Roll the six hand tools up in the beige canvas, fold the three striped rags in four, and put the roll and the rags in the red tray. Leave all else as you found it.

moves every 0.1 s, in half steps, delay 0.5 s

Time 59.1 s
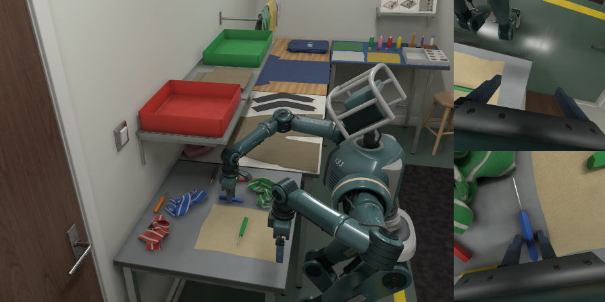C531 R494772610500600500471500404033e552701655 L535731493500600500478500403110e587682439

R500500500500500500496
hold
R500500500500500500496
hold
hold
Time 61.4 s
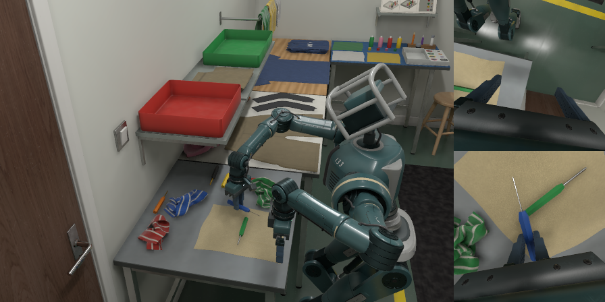C531 R502760580500600500435500424018e548693639 L535731493500600500478500403110e587682439

R514502482500534500500
R514504482500534500500
R514504482500534500500
R514502482500534500500
R514500482500534500500
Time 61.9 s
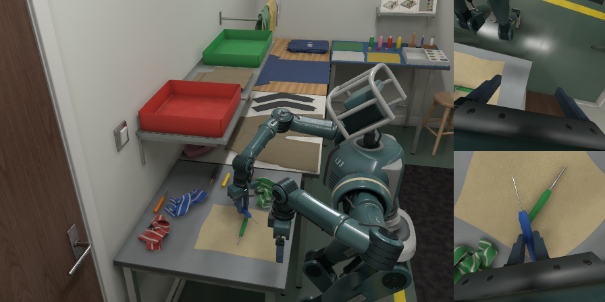C531 R506760575500600500414500449018e547692636 L535731493500600500478500403110e587682439

R514502480500534500500
R514502480500534500500
R514502482500534500500
R514504482500532500500e502486484
R514508484500530500500e500492484
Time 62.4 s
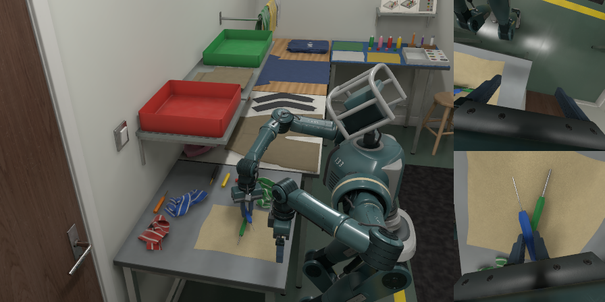C531 R510761570500600500402500479018e547691633 L535731493500600500478500403110e587682439

R512514487500526500500
R505522493500514500500
R502526496
R500518498
hold
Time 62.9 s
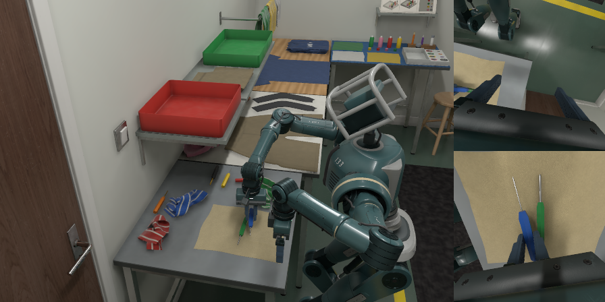C531 R514762564500600500401500511018e547689629 L535731493500600500478500403110e587682439

hold
hold
R500504500500502500500
R502510500
R502516500
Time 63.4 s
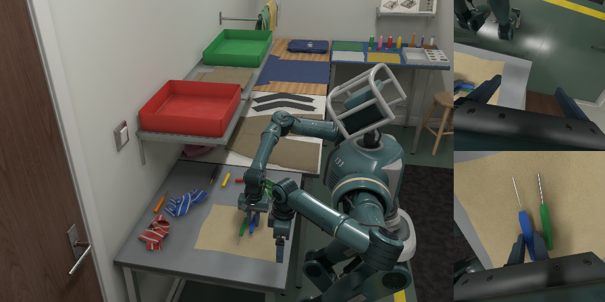C531 R515767562500600500403500523018e546691627 L535731493500600500478500403110e587682439

R502518500
R500516500
R500512500
hold
hold
hold
